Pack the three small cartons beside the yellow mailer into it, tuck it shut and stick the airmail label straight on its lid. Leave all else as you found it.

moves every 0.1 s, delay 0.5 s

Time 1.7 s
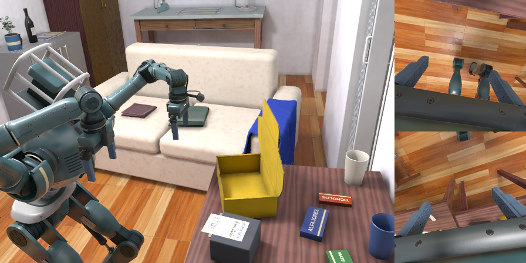C528 R423644466500600499528501596110e361608430 L475664557500600500472500404110e440622623

hold
R500499500500503499500 L498500501
R500498500500509498500e501505496 L495500502
R501497500501514497500 L493500502
R501497500501517497500 L493500502
R501496500500518497500 L492500502
R501496500500518496500e499502497 L492500502
R501496500501518496500e499504496 L493500502
R501497499501518496500 L493500502
R501497500500518496500 L493500503
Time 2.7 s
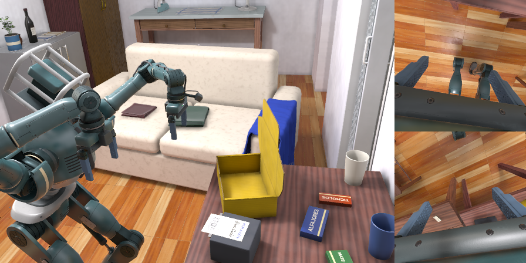C528 R423643466503600500542499591110e361609429 L473664558500600500472500404110e440622624

R501496500500518497500e499501498 L493500503
R501496499501518497500e500502497 L493500502
R501497499501519496500 L493500502
R500497500500517496500 L493500502
R500497500500514497500e501502499 L493500502
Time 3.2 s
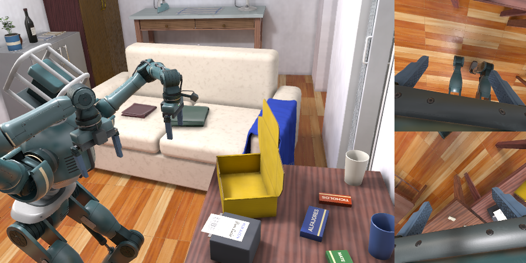C528 R424641466510599498569494572110e359609428 L469664559500600500472500404110e439623627

R501498500500509498500 L495500501
hold
hold
hold
hold
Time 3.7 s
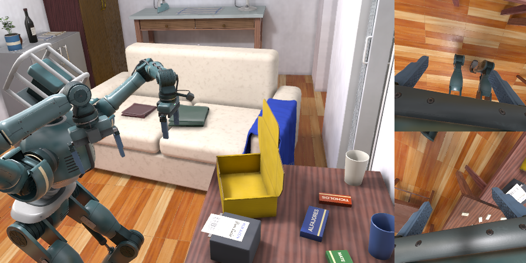C528 R424639466516599495588488546110e358609428 L465664560500600500472500404110e437622629

B503499502
B510496509
B521493518
B532490527
B541487535
B548484541
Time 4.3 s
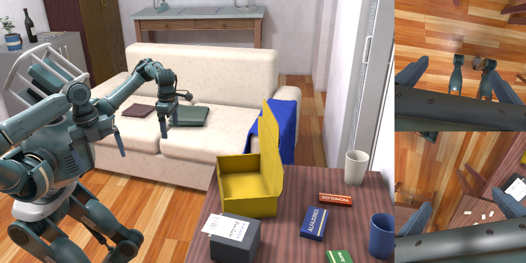C528 R424639466517598494590487541110e358610428 L464664560500600500472500404110e437622630

B555482547
L501501500 B560481551
B563480554
B564480555
B564481555
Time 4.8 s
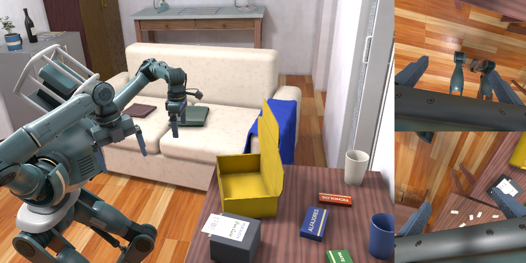C528 R444639464518598496586487549110e378610421 L475664562500600500481500402110e441623629

R500500500 B562481553
B557482549
B551484544
B544486538
B536488530
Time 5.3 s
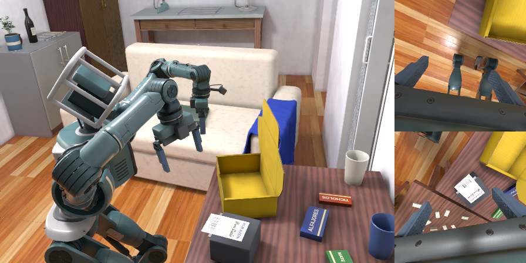C528 R488639466518598499575487565110e430610411 L499664568500600500501500400110e452623627

B526491522
B516495514
R499499500500500500500
hold
hold
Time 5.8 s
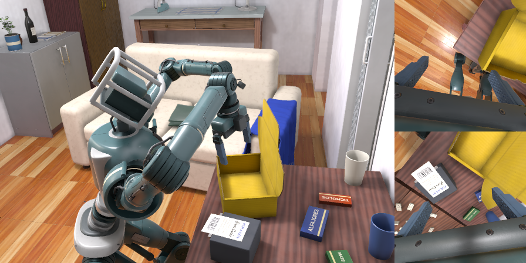C528 R524639474518598502563487577110e478610411 L518665577500600500517500401110e462623627

R500500500
hold
hold
R501501499500501500474 L501499500
R508504492501505501500 L506498502498503499500
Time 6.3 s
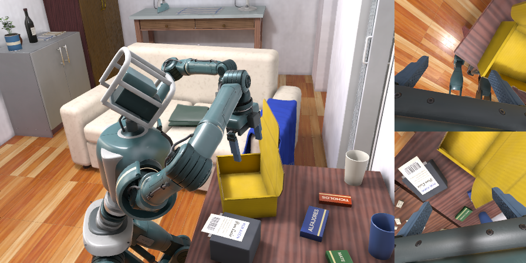C528 R531639477517598503560487579110e491610412 L522664579500600500521500402110e465623628

R517507485503510501500 L512495504497507497500
R524511480504514501500 L516493505496509496500
R527513478504516502500 L518493505496510496500
R528515478504517502500 L520493506495511496500
R529516479504518502500 L520492506495511495500
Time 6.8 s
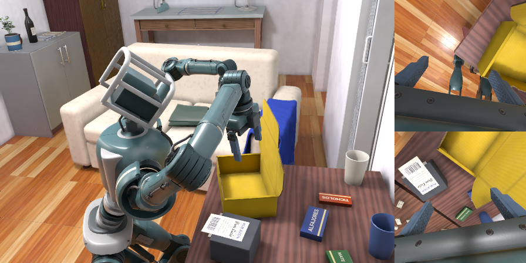C528 R532639477517598503561487578100e491610412 L522664579500600500520500402110e465623627

R529518480504518502500 L520491507495511495500
R529520483504517502500e510515495 L521491507496512494500
R530523487504517502500 L521491507496512494500
R529525491504517502500 L520491506496511494500
R528527496504518502500 L520491507496511494500e505501497
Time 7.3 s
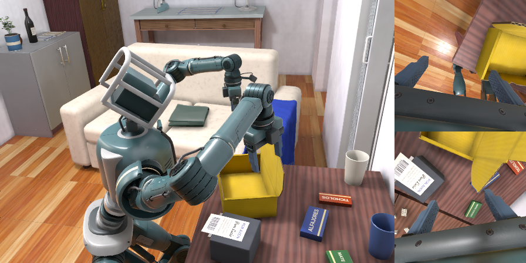C528 R545646466515599505581485557084e493616408 L531661582507599491502491400110e467625628

R526529499504517502500 L521491507496511493500
R525531503504517503500 L521491506496511493500
R524531506503517503500 L521492506496511493500
R523531509503517502500e518512509 L520491506497511493500
R522532510504518503500 L520491507497510492500
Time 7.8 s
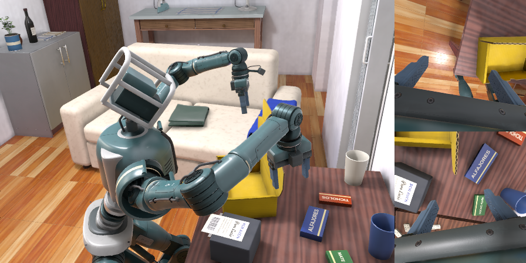C528 R561658459513599509595485527084e499622407 L542656586514597481479484403110e470628628

R520532511504517503500 L520491506497510492500
R519532512503517503500 L520491507497510492500
R519532513503517503500 L519491506497510492500
R518532512503517503500 L518492505498509493500
R513529509503514503500 L516494505498508494500
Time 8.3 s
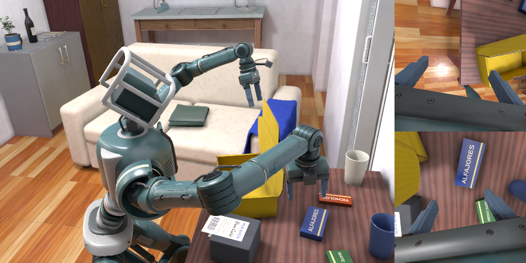C528 R574674462511599511599490494084e507627411 L553651589521593471458482411110e474629625

R509523507503511502500 L513494504499506494500
R505513504502506501500 L508496503499504496500
R501504502500502500500
hold
R500499500
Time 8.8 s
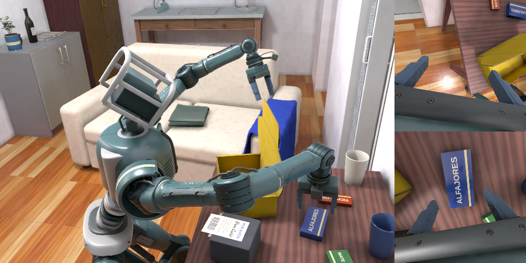C528 R584692468508599514593497463084e516633419 L563646593528588462440485421110e480630622

R500501500500500500497
R499513503500500500496
R499526507
R500530507
R500526506
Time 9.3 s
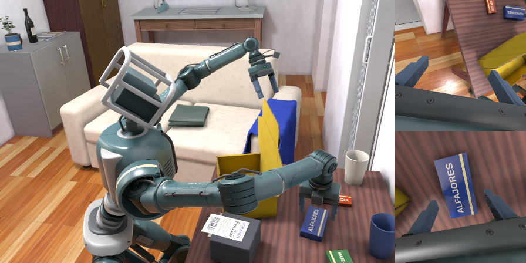C528 R585697470508599515590499456084e519636421 L566645594530586459436487425110e482631620

R500519504500500500497e504513500
R501513502e503510500
R501507500e501504500
hold
hold
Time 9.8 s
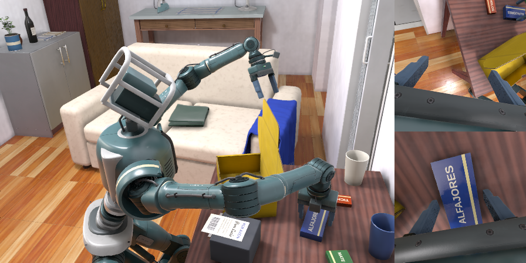C528 R585706472508599515590499456080e520639422 L566645594530587460436487425110e482631620

R500500500500500500497
hold
R500500500500500500497
hold
R500500500500500500497
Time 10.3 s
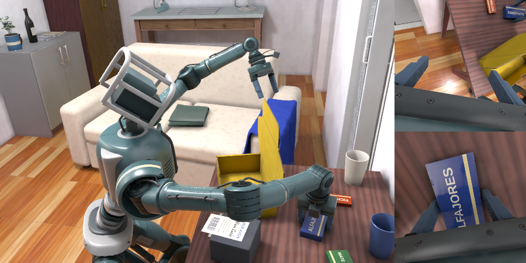C528 R585711473508599515590499456077e522642422 L566645594530587460436487425110e482631620

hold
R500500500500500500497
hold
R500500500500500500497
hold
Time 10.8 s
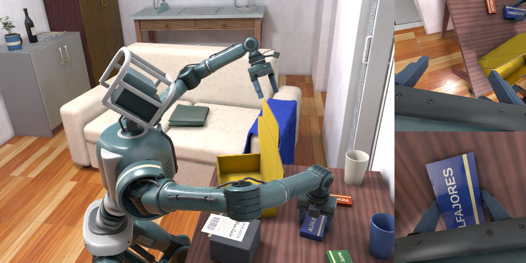C528 R585711473508599515590499456068e522642422 L566645594530587460436487425110e482631620

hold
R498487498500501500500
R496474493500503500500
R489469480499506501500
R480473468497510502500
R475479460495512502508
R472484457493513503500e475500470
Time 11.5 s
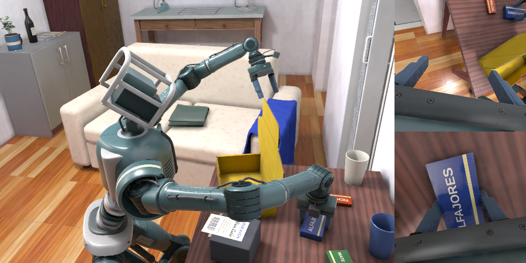C528 R585711473508599515590499456066e522642422 L566645594530587460436487425110e482631620

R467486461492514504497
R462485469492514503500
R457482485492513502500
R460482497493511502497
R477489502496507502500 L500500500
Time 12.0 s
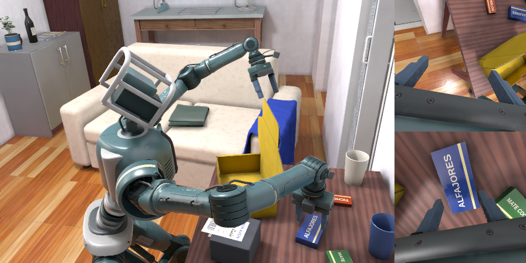C528 R576697458508599509582498442064e513637412 L566645594530586459436487425110e482631620

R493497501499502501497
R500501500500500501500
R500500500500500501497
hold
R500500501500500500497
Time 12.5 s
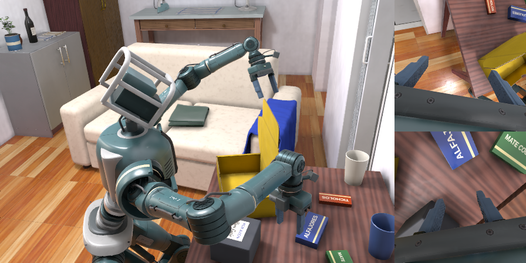C528 R557689448505600494567492426058e501637400 L566645594530586459436487425110e482631620

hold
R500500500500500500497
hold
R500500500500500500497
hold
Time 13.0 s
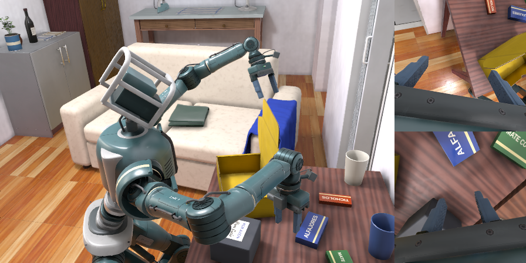C528 R557688448504600494566493425049e500636400 L566645594530587460436487425110e482631620

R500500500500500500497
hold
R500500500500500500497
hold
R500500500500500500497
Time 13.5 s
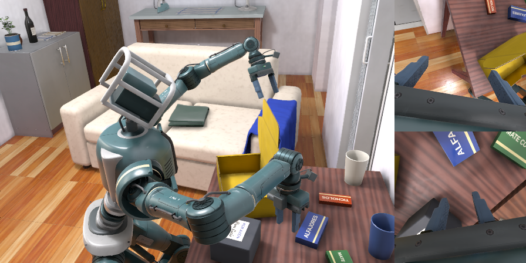C528 R557688448504600494566493425043e500636400 L566645594530587460436487425110e482631620

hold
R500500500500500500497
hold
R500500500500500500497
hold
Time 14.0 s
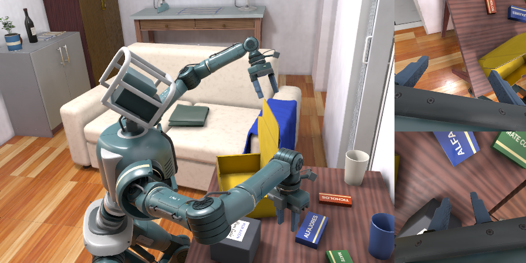C528 R557688448504600494566493425034e500636400 L566645594530587460436487425110e482631620

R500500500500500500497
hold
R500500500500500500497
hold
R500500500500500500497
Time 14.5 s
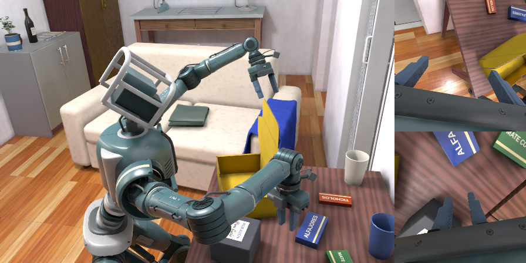C528 R557688448504600494566493425028e500636400 L566645594530587460436487425110e482631620

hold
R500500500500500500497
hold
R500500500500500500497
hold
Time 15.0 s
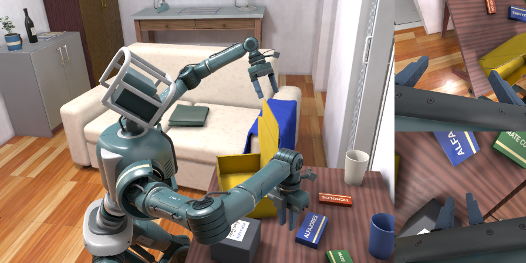C528 R557688448504600494566493425019e500636400 L566645594530587460436487425110e482631620

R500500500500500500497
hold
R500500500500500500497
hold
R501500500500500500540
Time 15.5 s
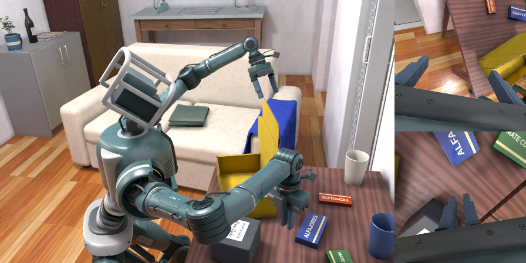C528 R557688448504600494566493425013e500636400 L566645594530587460436487425110e482631620

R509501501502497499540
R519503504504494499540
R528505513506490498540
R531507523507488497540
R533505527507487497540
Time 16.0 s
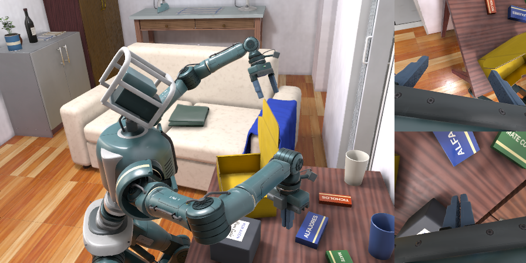C528 R557688448504600494566493425004e500636400 L566645594530587460436487425110e482631620

R535504526507487497540
R529507521507489497533
R520512515505492497500e511504511
R510509508503495498500
R504504503
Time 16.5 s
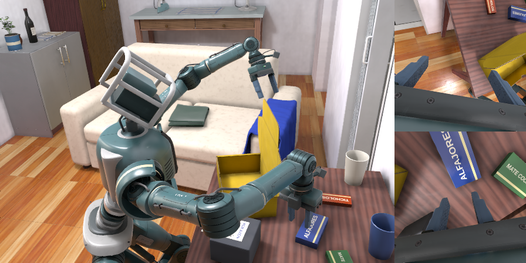C528 R569691455507600504576497436045e506637404 L566645594530587460436487425110e482631620

hold
hold
R502514501500500500497
R503529503500500500496
R503535504
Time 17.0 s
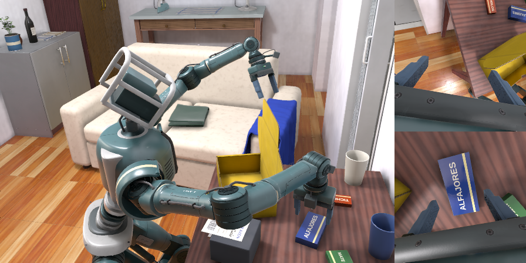C528 R580694463509599514586500448083e514638412 L566645594530587460436487425110e482631620

R503531504500500500497
R502522503
R501515502
R501507501
hold
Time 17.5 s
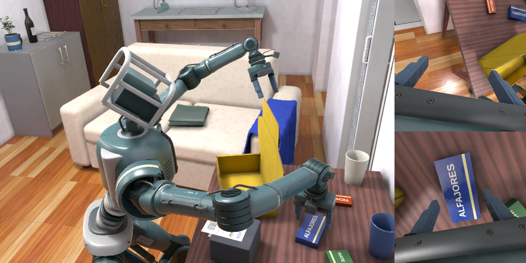C528 R581702464509599514586500448079e515641413 L566645594530587460436487425110e482631620

hold
R500499500500500500497
R500500500500500500496
R500500500500500500497
hold
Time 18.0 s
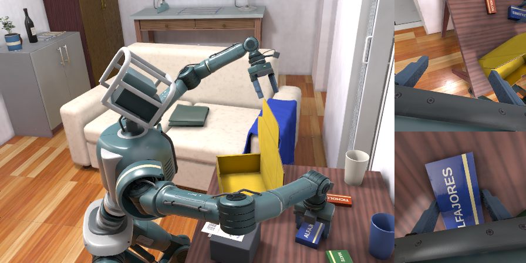C528 R582711465509599514586500448076e517645414 L566645594530587460436487425110e482631620

R500500500500500500497
hold
R500500500500500500497
hold
hold
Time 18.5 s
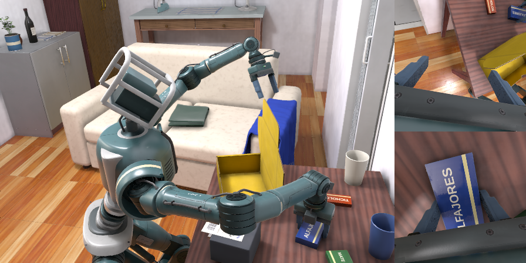C528 R582711465509599514586500448070e517645414 L566645594530587460436487425110e482631620

hold
R497485498
R493471495500501500500e490486493
R481465487499505499500
R468468478498509499500
R460474473498513500500
R456478474498516500500
R453479483497517499500
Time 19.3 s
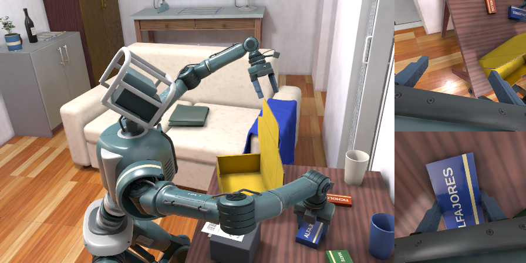C528 R581709465509599514586500448066e517644413 L566645594530587460436487425110e482631620

R452478495497517499500
R453478509498517499500e482496490
R455478521498518499500e491488498
R460480532499518500500e502480508
R466484540501517500500e509473517
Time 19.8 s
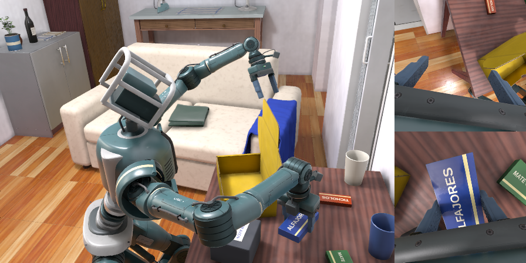C528 R565694454513599510575497434066e502640399 L566645594530586459436487425110e482631620

R474490546502517501500
R480495552502517501500
R487502555503517501500
R492507557503517501500e526471548
R498510556503517500500e524475552
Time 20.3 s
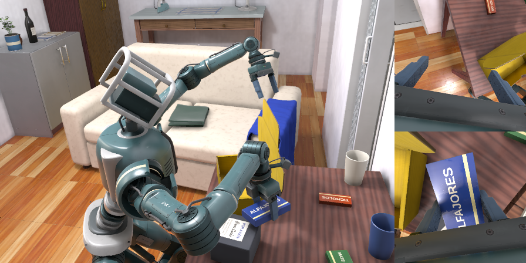C528 R541682460518598502550492414066e494637395 L566645594530587460436487425110e482631620

R501513555503515500500e523481554
R503513549503510500500e520489548
R504511538502505500500
R503506522
R501502509
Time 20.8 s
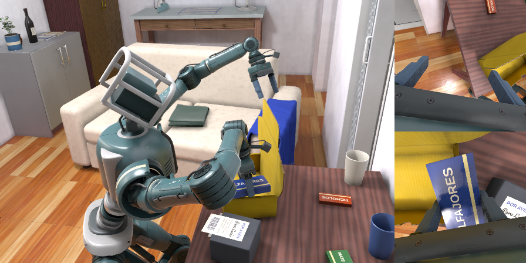C528 R531681486518598500521496402066e505621414 L566645594530587460436487424110e482631620

hold
hold
R500514500
R500529500
R500538500
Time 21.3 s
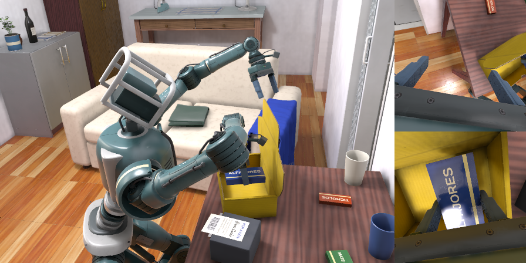C528 R532686508518598500505499400066e513615436 L566645594530587460436487425110e482631620

R500539500
R500534500
R500527500
R500519500e505505506
R500513500500500500510e503502504
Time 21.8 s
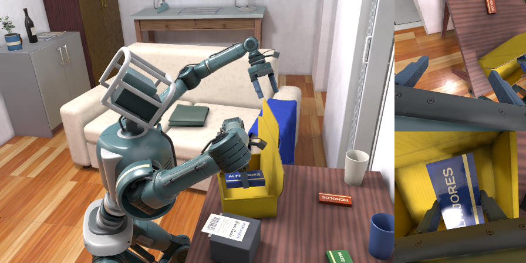C528 R532692509519598500505499400066e515617437 L566645594530587460436487425110e482631620

R500506500e501501502
hold
R500500500
hold
hold
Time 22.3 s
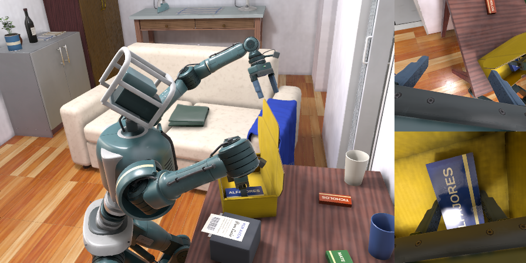C528 R533709509518598500505499400066e521623441 L566645594530587460436487425110e482631620

R500485500
R500468500
R499455499500498500500
R496451496500496501500
R487457488499490502500
R478468477499484502503e481494468
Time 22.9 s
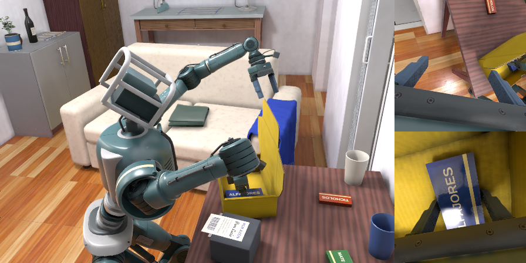C528 R532710509518598500505499400076e521623442 L566645594530587460436487425110e482631620

R476481465500481502500e479504456
R482490457501481502500e478516448
R498491455501481503500e478525448
R515487456501481502500
R528487458502481502500
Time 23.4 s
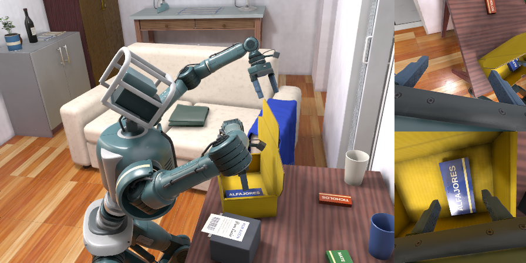C528 R530689506517598501512499401076e514617434 L566645594530586459436487425110e482631620

R535490461502481501500
R539496463500481501500
R541500464499481500500e497514490
R542504464499481500500e499509495
R542507465498481499500
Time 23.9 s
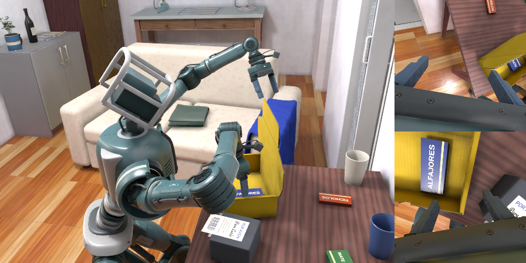C528 R526681485512599508546501411079e503626408 L566645594530586460436487425110e482631620

R542509466496481499500
R542510467495481499500
R542511467495481499500
R542512467495481499500
R542513468495481499500
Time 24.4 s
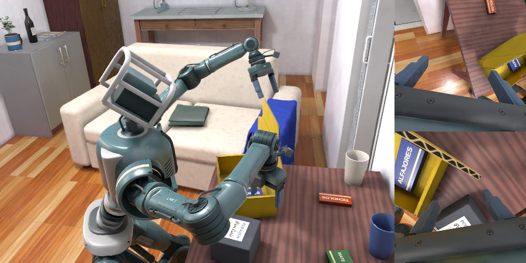C528 R546678465506599513574504433079e499636399 L566645594530586460436487425110e482631620

R542514468494481499500
R542515467495481500500
R541516469496481500500e523503524
R535518474497484500500
R527517481498487500500
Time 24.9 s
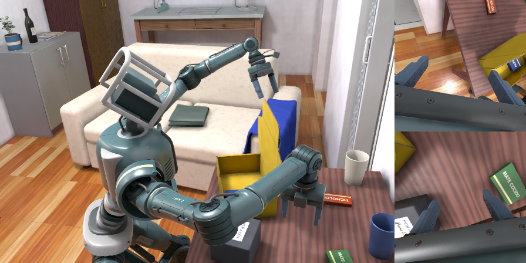C528 R568684447503600507593500462079e505639402 L566645594530587460436487425110e482631620

R516511490499492500500
R506504497499497499500
hold
hold
R501515500500500500497
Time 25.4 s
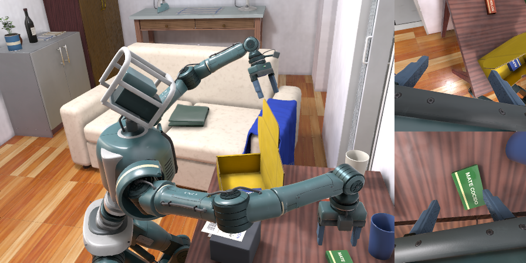C528 R588692431500600501600500494079e516642413 L566645594530587460436487425110e482631620

R500530499500500500496
R500535498
R500530499500500500497
R500522500
R500516500
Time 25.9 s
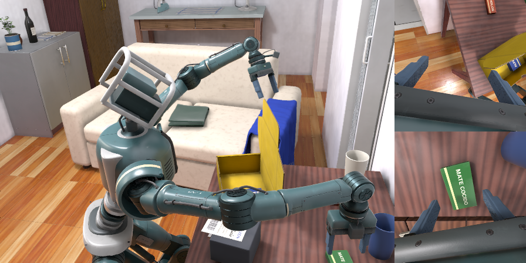C528 R592694428500600500600500501079e519643416 L566645594530587460436487425110e482631620

R500508500
hold
hold
R500499500500500500497
R500499500500500500496
